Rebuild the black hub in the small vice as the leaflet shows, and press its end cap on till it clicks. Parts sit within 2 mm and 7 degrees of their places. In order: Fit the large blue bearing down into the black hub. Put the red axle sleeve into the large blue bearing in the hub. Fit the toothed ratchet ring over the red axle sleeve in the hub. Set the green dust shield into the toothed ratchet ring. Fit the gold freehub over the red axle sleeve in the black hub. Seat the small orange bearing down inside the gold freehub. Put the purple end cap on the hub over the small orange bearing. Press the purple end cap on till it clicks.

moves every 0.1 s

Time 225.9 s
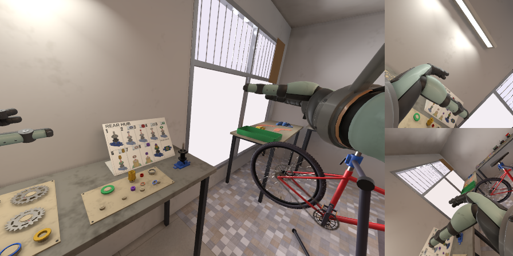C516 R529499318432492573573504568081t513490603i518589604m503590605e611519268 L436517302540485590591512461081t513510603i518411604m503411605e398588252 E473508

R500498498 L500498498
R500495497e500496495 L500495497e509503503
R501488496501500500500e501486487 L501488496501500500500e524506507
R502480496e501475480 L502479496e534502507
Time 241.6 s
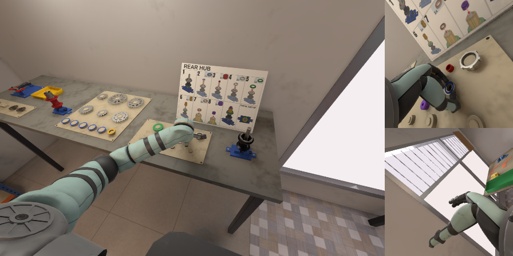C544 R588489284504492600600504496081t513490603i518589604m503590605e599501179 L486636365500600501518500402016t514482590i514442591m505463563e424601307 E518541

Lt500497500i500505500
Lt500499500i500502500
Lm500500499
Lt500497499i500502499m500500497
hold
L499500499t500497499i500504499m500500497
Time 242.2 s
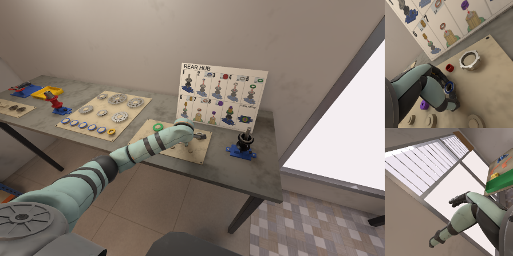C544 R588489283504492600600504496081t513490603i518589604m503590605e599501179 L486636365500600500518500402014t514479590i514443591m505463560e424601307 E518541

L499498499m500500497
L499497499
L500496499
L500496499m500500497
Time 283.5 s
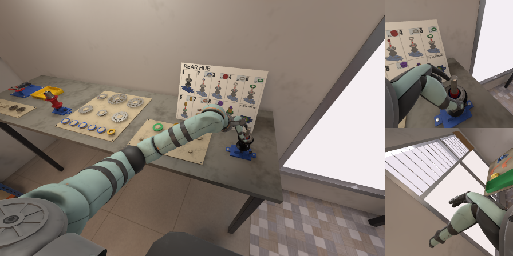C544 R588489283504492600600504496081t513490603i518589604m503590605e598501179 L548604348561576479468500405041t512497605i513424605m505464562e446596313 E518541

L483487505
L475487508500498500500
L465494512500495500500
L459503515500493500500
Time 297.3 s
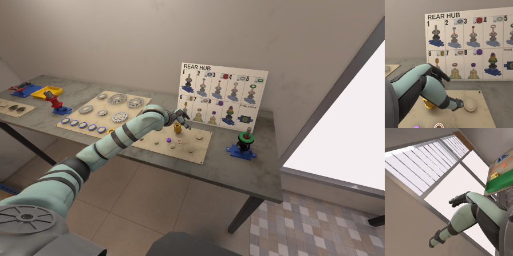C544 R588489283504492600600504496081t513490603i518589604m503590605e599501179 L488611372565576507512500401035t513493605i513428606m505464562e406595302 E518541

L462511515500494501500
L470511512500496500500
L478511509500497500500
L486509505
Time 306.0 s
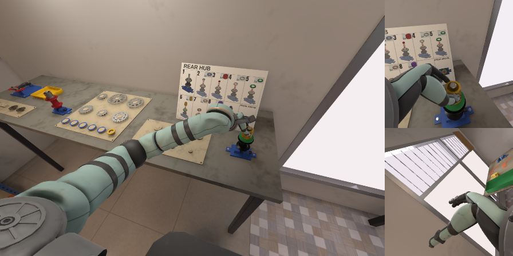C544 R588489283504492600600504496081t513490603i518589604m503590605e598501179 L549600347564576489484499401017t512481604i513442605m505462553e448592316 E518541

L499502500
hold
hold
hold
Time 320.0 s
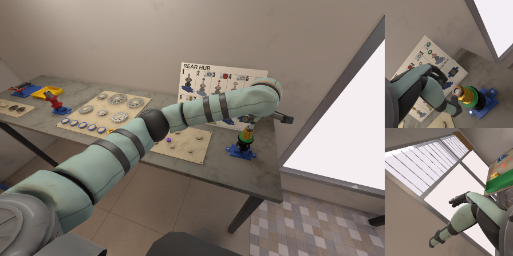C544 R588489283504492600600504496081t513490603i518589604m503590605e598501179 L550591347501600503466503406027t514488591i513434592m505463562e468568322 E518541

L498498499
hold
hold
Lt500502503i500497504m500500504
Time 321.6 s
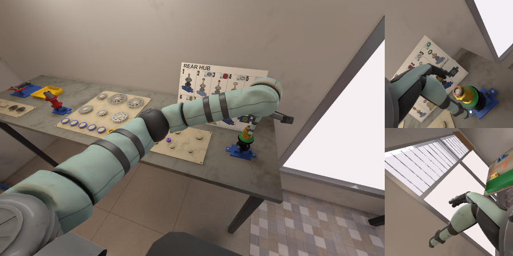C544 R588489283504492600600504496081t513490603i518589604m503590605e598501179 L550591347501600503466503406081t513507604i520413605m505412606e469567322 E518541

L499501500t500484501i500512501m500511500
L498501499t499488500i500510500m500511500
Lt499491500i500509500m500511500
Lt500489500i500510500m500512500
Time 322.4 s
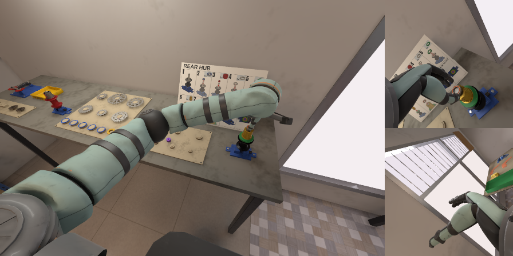C544 R588489283504492600600504496081t513490603i518589604m503590605e598501179 L550592347501600503466503406024t513478605i520441606m505442606e468568322 E518541

L498498499t500495500i500509500m500507500
Lt501486496i499508498m500506497
Lt500498499i500504499m500503499
Lt501492497i500506498m500505498
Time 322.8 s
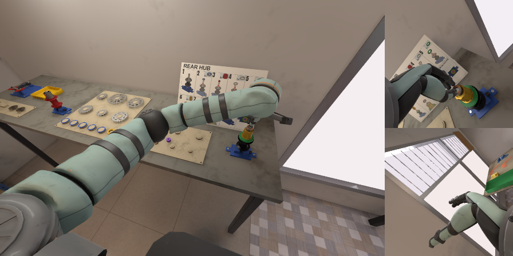C544 R588489283504492600600504496081t513490603i518589604m503590605e598501179 L550592347501600503466503406007t513469603i520450605m505449604e468568322 E518541

Lt503478489i498513495m499512495
Lt506464476i496520490m499519489
Lt499507503i501497502m501497502
Lt499512505m501493504
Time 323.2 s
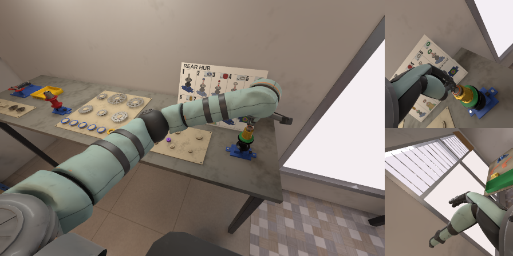C544 R588489283504492600600504496081t513490603i518589604m503590605e598501179 L549592347501600503466503406000t514459600i521453604m505457601e468568322 E518541

Lt499514506m501492505
hold
hold
L498501499
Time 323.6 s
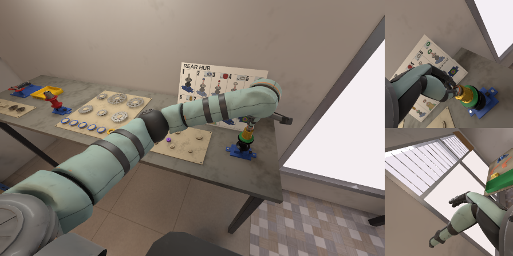C544 R588489283504492600600504496081t513490603i518589604m503590605e598501179 L549592347501600503466503406006t513470604i520452605m505451605e468568322 E518541

L498504499
L498504500
L499504500
L499506500
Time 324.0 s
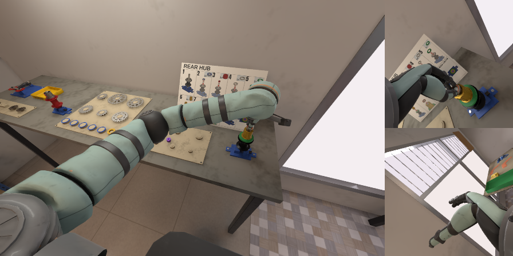C544 R588489283504491600600504496081t513490603i518589604m503590605e598501179 L550593347501600504466504406006t513470604i520452605m505451605e468569322 E518541

L499508500
L499510501m500500501
L499512501i500499500
L499513501m500499501
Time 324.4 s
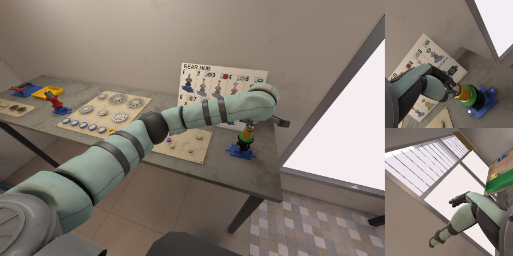C544 R588489283504491600600504496081t513490603i518589604m503590605e599501180 L550595348502600504466504406006t512470604i520452605m505452605e468570323 E518541

L499513500
L499512500
hold
L499508501
L499504501i500499501
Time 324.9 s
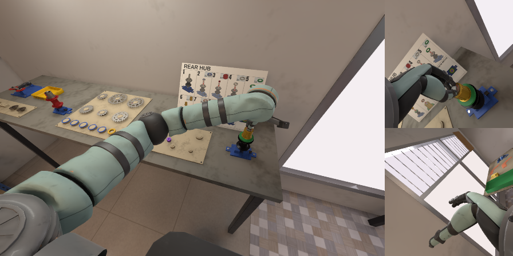C544 R588489283504491600600504496081t513490603i518589604m503590605e599501180 L550595348502600504466504406006t512470604i520451605m505451605e468570323 E518541

L499500501t501501501
L499498500e499495501
L499498500
Lt501499500i500501500
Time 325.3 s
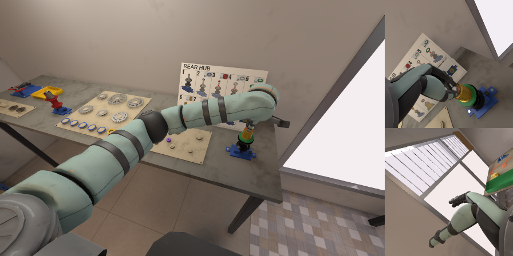C544 R588489283504492600600504496081t513490603i518589604m503590605e598501179 L549595347501600503466503406009t512472605i520450606m505451606e468569322 E518541

Lt501498500
L499498499
Lt501500500i500499500m500498500
Li500498499
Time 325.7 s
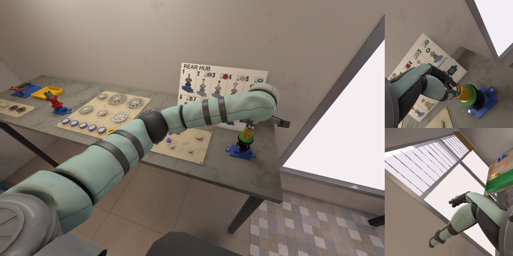C544 R588489283504492600600504496081t513490603i518589604m503590605e598501179 L549595347501600503466503406009t513472605i520450606m505450606e468569322 E518541

Lt501501499
hold
hold
hold
L498499499
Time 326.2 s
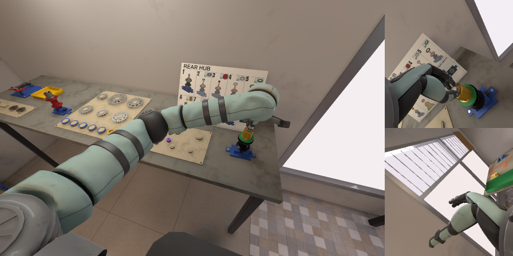C544 R588489283504492600600504496081t513490603i518589604m503590605e598501179 L549595347501600503466503406012t513473604i520449605m505449606e468569322 E518541

L498501499t499500500
L499502499
L499504500
L499507500
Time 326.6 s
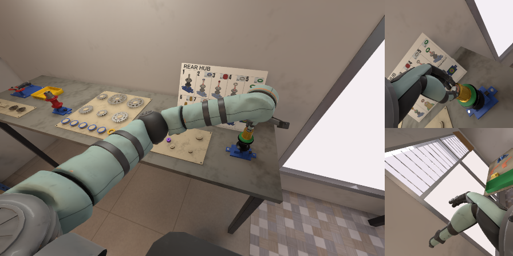C544 R588489283504491600600504496081t513490603i518589604m503590605e598501179 L550596348501600504466504406012t513473604i520449605m505449605e468569322 E518541

L499510500
L499513500
L499515500m500499501
L499517501t501494498i499502499m500502499
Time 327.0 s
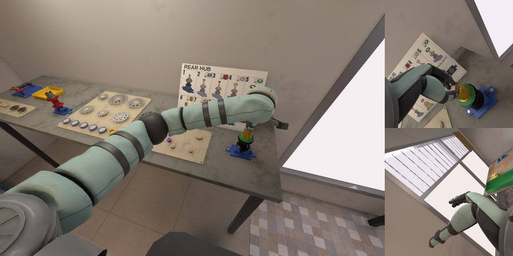C544 R588489284504491600600504496081t513490603i518589604m503590605e599501181 L550596348502600504466505406012t512472604i520448605m505448604e468570323 E518541

L500518501t502485495i498508498m500507498
Lt504474488i498513495m499513494
L500517502t506464478i497521491m499518491
hold
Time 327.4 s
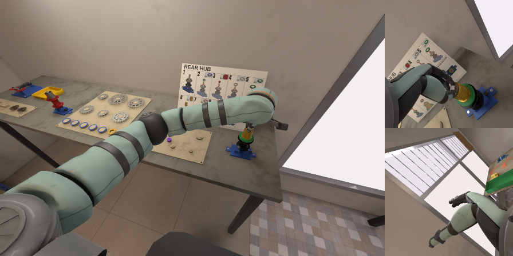C544 R588489284504491600600504496081t513490603i518589604m503590605e599501180 L550597348503600505466505406006t511470603i518449604m504453603e468571323 E518541

Lt506468482i498517493m500512493
Lt505472486i500516494m501510495
Lt504478490i500512496m501507497
Lt502485494i498509497m501499501
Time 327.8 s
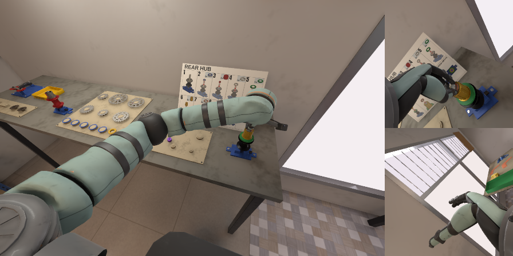C544 R588489284504491600600504496081t513490603i518589604m503590605e600501181 L550597348503600505466506406002t513468603i520448605m505460599e468571323 E518541

Lt501488496i498508498m500495504
L501511502t501493498i499506499m500492505
L501506502t500502500i499501500m501488505
L501500502t499508502i500498501m501485506
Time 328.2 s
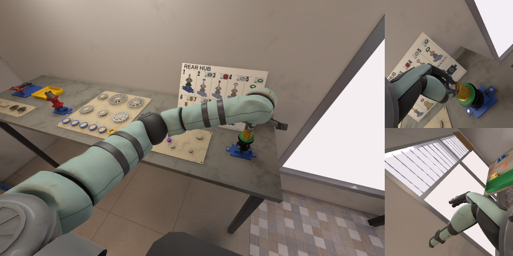C544 R588489283504491600600504496081t513490603i518589604m503590605e599501180 L549596348502600504466505406004t513470603i520447605m505458600e468570323 E518541

L501493502498500500500t499509502i500497501m501484506
L500489500496501496500t499508501i500497500m501485505
L498486499495501493500t500504500m500495501
L497488498495500494500t500501500m500500499
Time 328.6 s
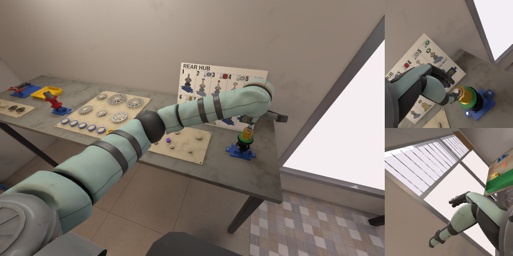C544 R588489283504492600600504496081t513490603i518589604m503590605e598501179 L549592347508600498465501406023t512478604i520444605m505442605e465569322 E518541

L497492498496500495500t500499500m500502500
L498496499
L499498500
hold
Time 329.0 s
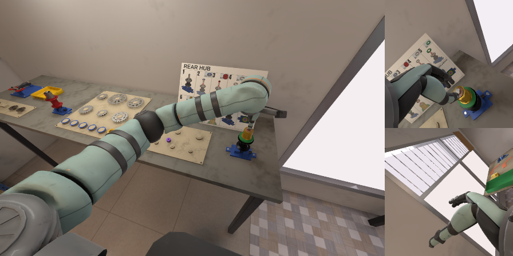C544 R588489283504492600600504496081t513490603i518589604m503590605e598501179 L549591347511599496465500406021t512477605i520444605m505444606e465569323 E518541

hold
L493501500500500499500t500503500i500497500m500497500
L486503501500499498500t500508500i500492500m500492500
L476507504499498495500t500513500i500487500m500487500
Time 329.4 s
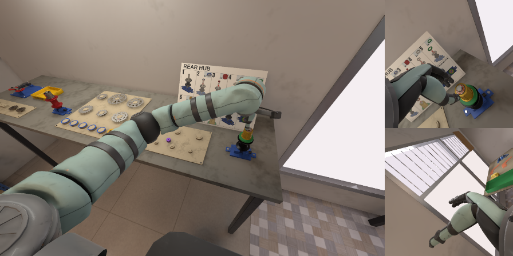C544 R588489283504492600600504496081t513490603i518589604m503590605e598501179 L546592348514599496466500406030t512482605i520439605m505439606e461571323 E518541

L465511507497498492500
L456515509496497488500
L450517511495496485500
L447518511495495484500
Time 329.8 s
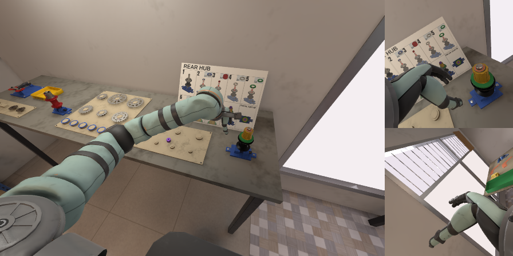C544 R588489283504492600600504496081t513490603i518589604m503590605e599501179 L527599352533594491472501404047t512490605i520431605m506431606e440581321 E518541

L448518510495495485500
L449519510496496486500
L449519510497497489500
L450518510499497500500
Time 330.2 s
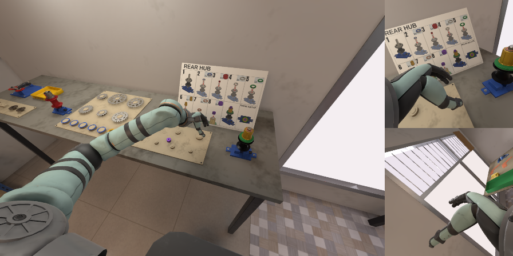C544 R588489283504492600600504496081t513490603i518589604m503590605e599501179 L505608357550586489477500403047t512491605i520431605m506431606e415590311 E518541

L453517510501497510500
L457516509502496515500
L460514508503496517500
L462514508503496519500
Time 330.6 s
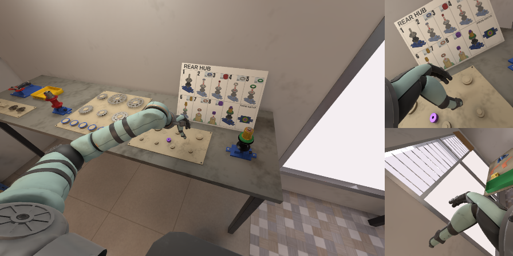C544 R588489283504492600600504496081t513490603i518589604m503590605e599501179 L486615361530595494483499402047t512491605i520431605m505431606e404586307 E518541

L464514508503496519500
L465514507503497517500
L467516506503497515500
L473515505502498511500
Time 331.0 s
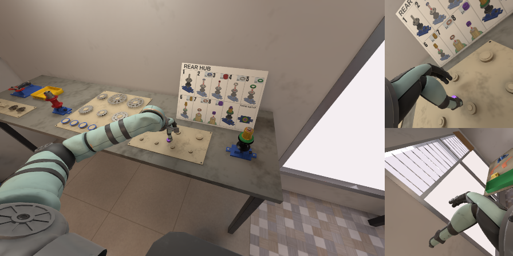C544 R588489283504492600600504496081t513490603i518589604m503590605e599501179 L470623364506600499488500401047t512491605i520431605m506431606e400583305 E518541

L479513504501498508500
L487510502501499505500
L493506500
L497502500500500501500
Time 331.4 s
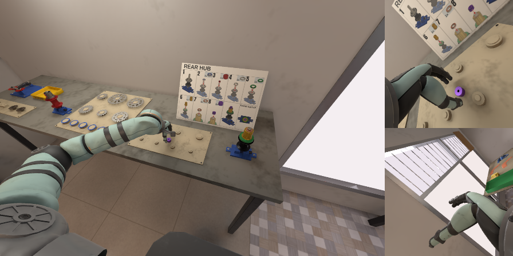C544 R588489283504492600600504496081t513490603i518589604m503590605e599501179 L465627366500600500489500401047t512491605i520431605m506431606e398584304 E518541

hold
hold
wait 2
L501498498
L502498498
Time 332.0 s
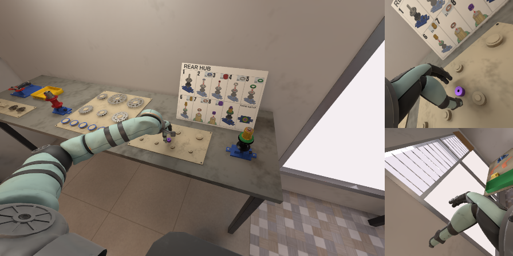C544 R588489283504492600600504496081t513490603i518589604m503590605e599501179 L465627366500600500489500401047t512491605i520431605m506431606e398584304 E518541

L501499499
hold
hold
hold
L500503498t500494500i500505500m500505500
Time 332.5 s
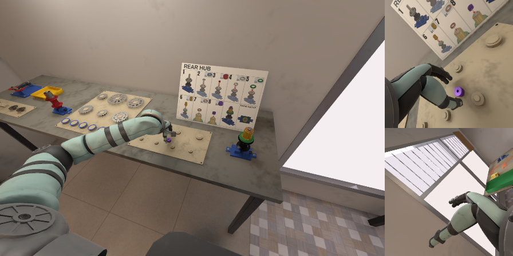C544 R588489283504492600600504496081t513490603i518589604m503590605e599501179 L465627366500600500489500401047t512491605i520431605m506431606e398584304 E518541

L501507497
L501507497i500505500m500505500
L500506497t500496500i500505500m500506500
L500504498t500496500i500505500m500506500
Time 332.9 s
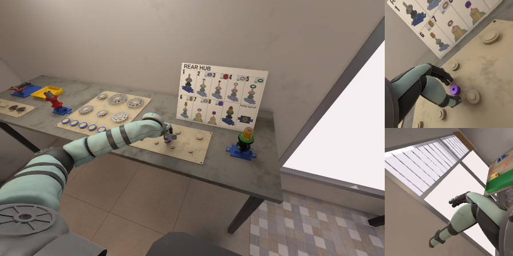C544 R588489283504492600600504496081t513490603i518589604m503590605e599501179 L466631365500600499489499401036t512485605i520437605m505437606e399586303 E518541

L500502499t500496500i500505500m500506500
Lt500496500i500505500m500506500
L500499499t500495500i500505500m500506500
Lt500495500i500505500m500506500
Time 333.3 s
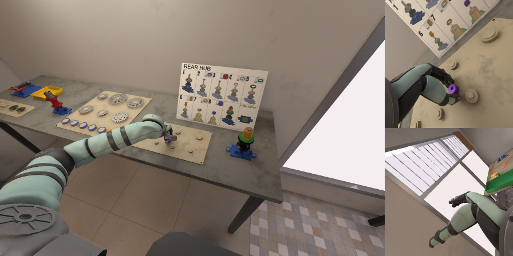C544 R588489283504492600600504496081t513490603i518589604m503590605e599501179 L466632365500600500489500401024t513480605i520443605m505444606e399586303 E518541

Lt500495500i500505500m500506500
Lt500495500i500505500m500506500
L500498499t500500499i500505500m500501499
L500494499t500497499i500501500m500502499
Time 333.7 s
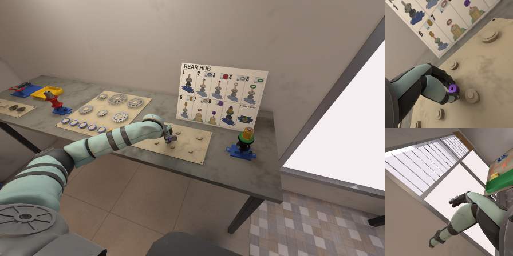C544 R588489283504492600600504496081t513490603i518589604m503590605e599501179 L466632365500600500489500401017t513478605i520448606m506449606e399586303 E518541

L500489499t501490498i499502499m500505498
L503480498t501483496i499505498m499508497
L509474497t501486496m499507497
L520473495500502500500t501486496i499507498m499508497
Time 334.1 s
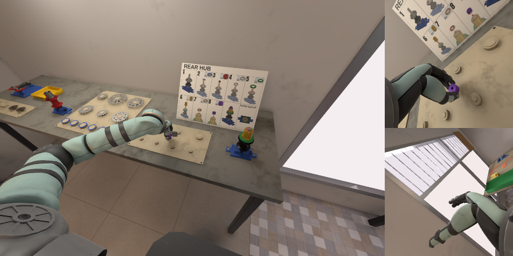C544 R588489283504492600600504496081t513490603i518589604m503590605e599501179 L468624364500600500489500401015t513475605i520447605m505449606e399583305 E518541

L531475493500503500500
L539476491500503500500
L544477490500503500500
L545477490500504500500t501486496i499508498
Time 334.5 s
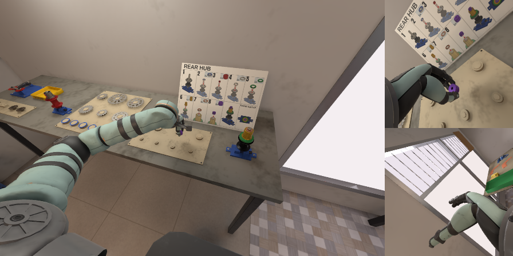C544 R588489283504492600600504496081t513490603i518589604m503590605e599501179 L484614361500600500484500401014t513475605i520448605m505450606e410583313 E518541

L545477489500505500500t501484495i499508497m500509496
L545477489500505500500t501482494i498509497
L544477490500504500500
L544476490500505499500
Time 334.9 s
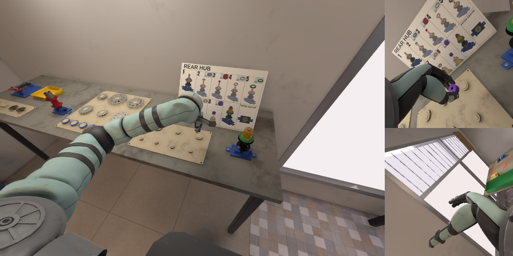C544 R588489283504492600600504496081t513490603i518589604m503590605e599501179 L504605357499600500478500403014t513475604i520448605m505450606e427580321 E518541

L544476490500505499500
L544477489500504500500
L544478489500504500500
L545479490500504499500
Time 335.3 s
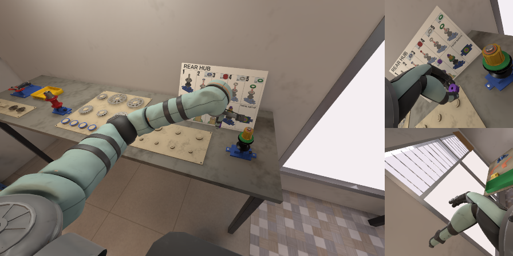C544 R588489283504492600600504496081t513490603i518589604m503590605e598501179 L523595353499600499471499404014t512475604i520448605m505450606e446574325 E518541

L545481490500504499500
L541487490500503499500
L537494490500502499500
L530500492
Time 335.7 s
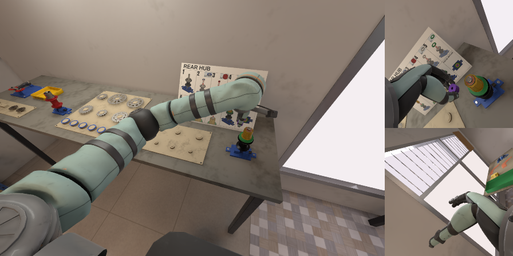C544 R588489283504492600600504496081t513490603i518589604m503590605e598501179 L542590349499600499467499406014t512475604i520448605m505450606e463568324 E518541

L522503494501501500500
L513504496
L506504498
L502502499
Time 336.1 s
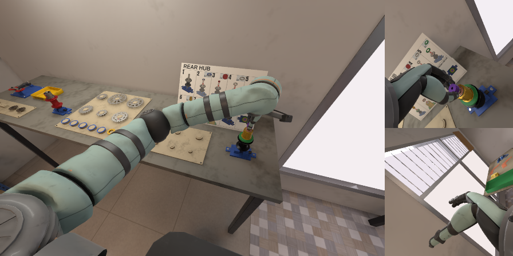C544 R588489283504492600600504496081t513490603i518589604m503590605e598501179 L549592347499600499466499406014t512475604i520448605m505450606e469568322 E518541

L500499499500500499500
hold
hold
hold
hold
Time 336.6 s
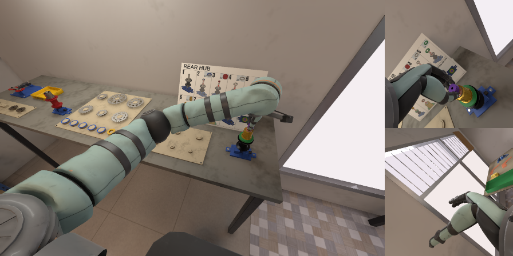C544 R588489283504492600600504496081t513490603i518589604m503590605e598501179 L550593347500600499466499406014t512475604i520448605m505450606e470568322 E518541

L497499500
L496499500
hold
hold
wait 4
